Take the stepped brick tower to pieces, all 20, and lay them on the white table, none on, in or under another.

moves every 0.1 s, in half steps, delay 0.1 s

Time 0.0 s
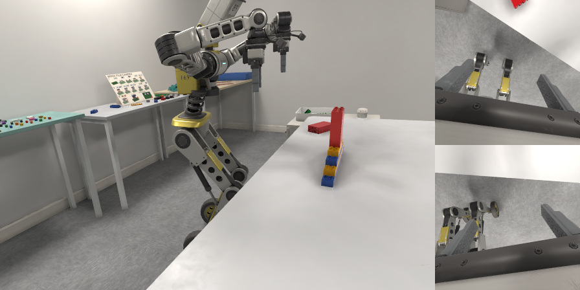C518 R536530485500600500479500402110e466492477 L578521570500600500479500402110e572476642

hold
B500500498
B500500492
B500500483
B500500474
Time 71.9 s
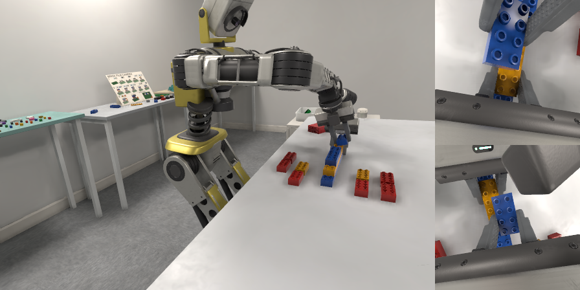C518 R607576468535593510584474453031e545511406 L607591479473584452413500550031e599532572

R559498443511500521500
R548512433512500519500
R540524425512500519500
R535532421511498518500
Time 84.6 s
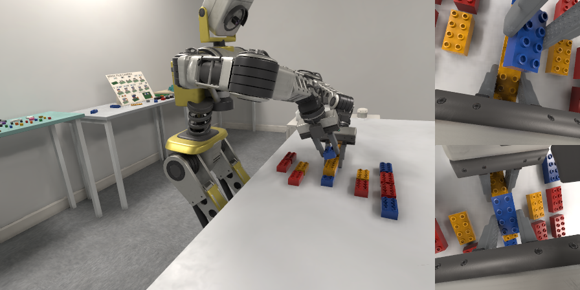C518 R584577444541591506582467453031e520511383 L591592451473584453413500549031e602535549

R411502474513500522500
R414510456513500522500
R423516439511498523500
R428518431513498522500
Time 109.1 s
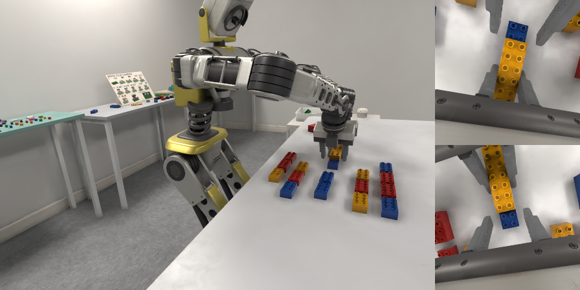C518 R594586456521591536586501448054e531513391 L601591469479591463413500549031e603528559

hold
R499518499
R499534499
R499532499500498500500
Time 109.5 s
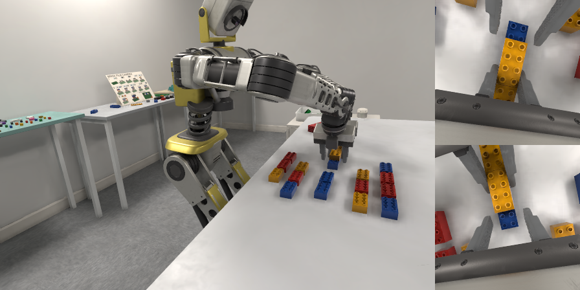C518 R594589456521591536586501448054e531513391 L601591469479591463413500549031e603528559

R500518500
R500508500
hold
hold
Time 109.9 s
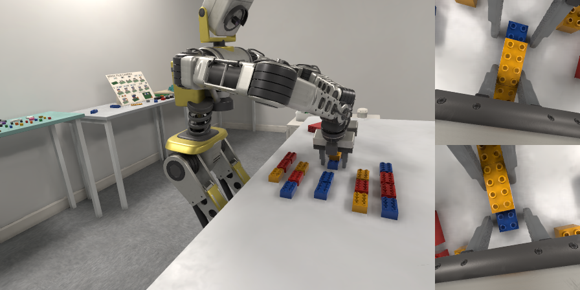C518 R594592456521591536586500449054e531516392 L601591469479591463413500549031e603528559

R500498500500500500460
R500498500500500500460
R500500500500500500460
R501500499500500500490
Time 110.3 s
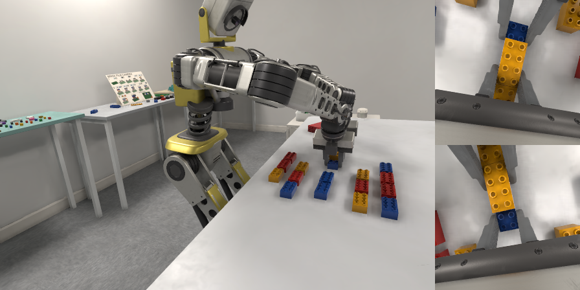C518 R594592456521591536586500449031e531516392 L601591469479591463413500549031e603528559

R501500499500500500490 L500500500499500499500
R500500500500500500490 L501498501492500488500
R500500500 L503496500486500474500
L503496500481502467500
L501492501481502467500
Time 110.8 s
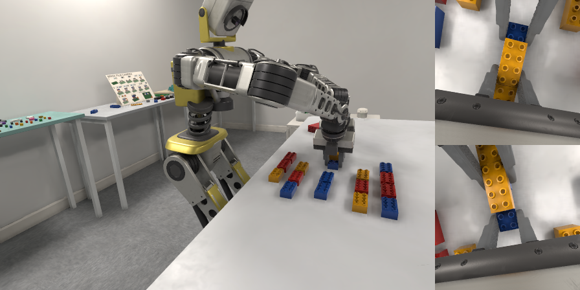C518 R594592456521591537586500449031e531516392 L602591468491590457414515549031e603528562

L500482500484500473500
L500472500488500481500
L499476499491502489500
L500490500
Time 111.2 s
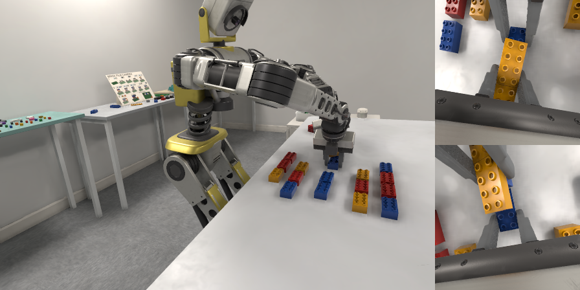C518 R594592456521591537586501449031e531516392 L602587468507585447419535546031e601528568

hold
hold
R487500478 L500502500508500512500
R473500458e464490471 L500506500514500523500
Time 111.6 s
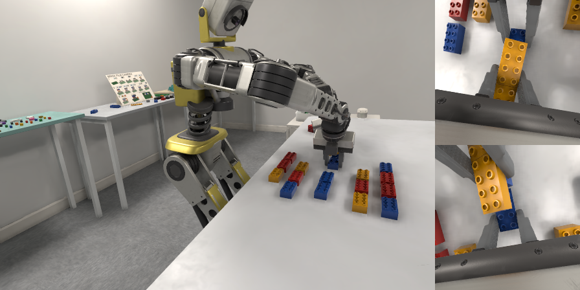C518 R594592456521591537586501449031e531516392 L601586468506584447419535546031e601528569

R470500449e458490468 L500510500519500527500
R473500458e460496473 L499514501519500527500
R480500469e475496483 L499516501517500529500
R487500478 L499518501514500526500e505502470
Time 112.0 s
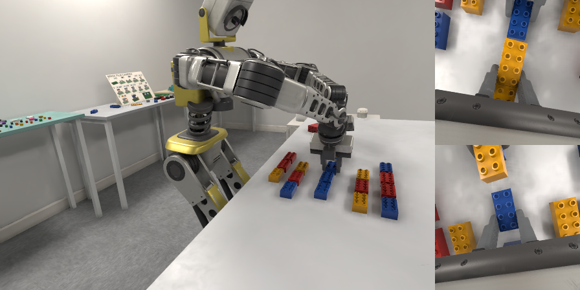C518 R588592446521591537586500449031e523515386 L601589469488590458414512549031e603527563

L500514500509500516500
R497500497500500500517 L500508500503500505523
R499502501
hold
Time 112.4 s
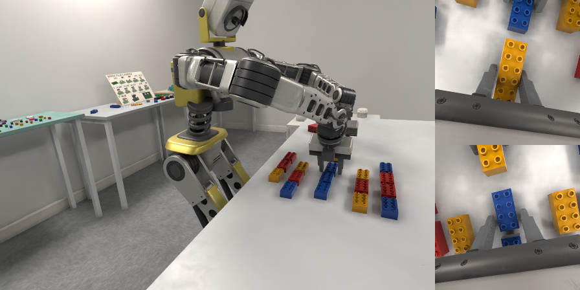C518 R587592444521591537586500449048e521514385 L601591469479590463413500549051e604527559

hold
R501496501500500500506 L501500501
R505480507497500500500 L508502515499500501500
R511462518495500503500 L516504527496500502500
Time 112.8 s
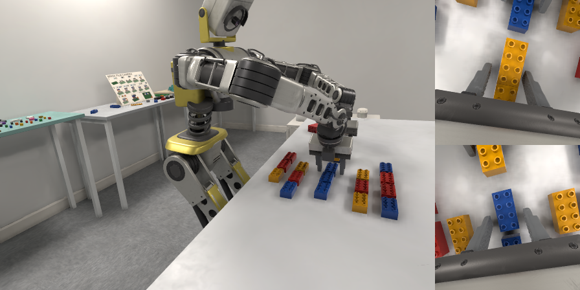C518 R587591444521591536586500449054e521514385 L602591469479590463413500549054e604527559

R525458541493500505500 L517504529495500503500
R536466559493500505500 L513502522495500503500
R539478564493500505500 L508502512
R538486560495500503500 L502502504499500501460
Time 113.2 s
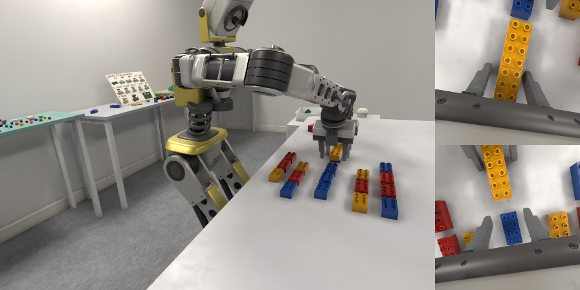C518 R592584454518593532586500449054e529510390 L605592474477589460413500549054e602528565

R530490548496500502500 L500500500499500501460
R522492536 L500500500500500500460
R511496518 L500498500500500500490
R502500507 L499498499500500500490
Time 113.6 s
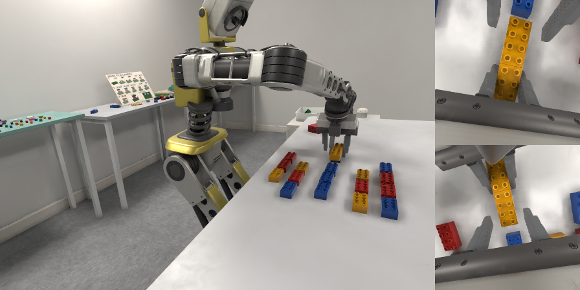C518 R598582463517594529586500449054e538509399 L605592475477588459413500549031e602528566

L500500500500500500490
R500500500
L500500500
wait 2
R500518500e503500503
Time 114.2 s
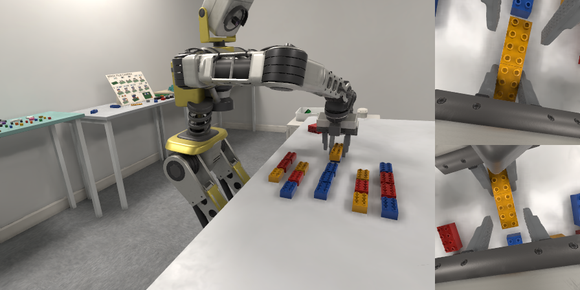C518 R598582463517594530586500449054e539509399 L605592475477588459413500549031e602528566

R500536500
R500532500
R500516500
R500506500
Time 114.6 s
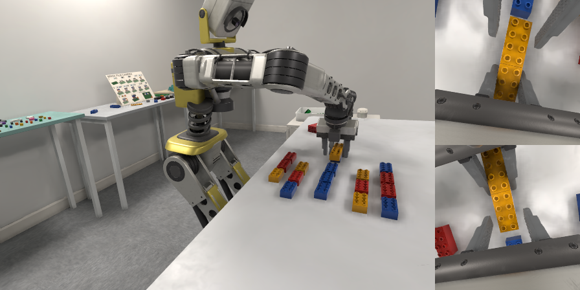C518 R598587463517594530586500449054e540511400 L605592475477588459413500549031e602529566

hold
hold
R500500500500500500460
R500500500500500500460
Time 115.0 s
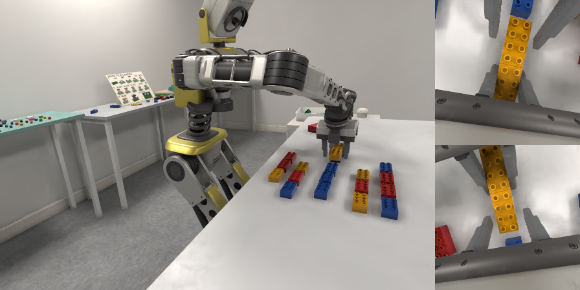C518 R598588463517594530586500449054e540512400 L605592475477588459413500549031e602529566

R500500500500500500460
R500500500500500500490
R500500500499500499490 L500500500
R500498500491500486490
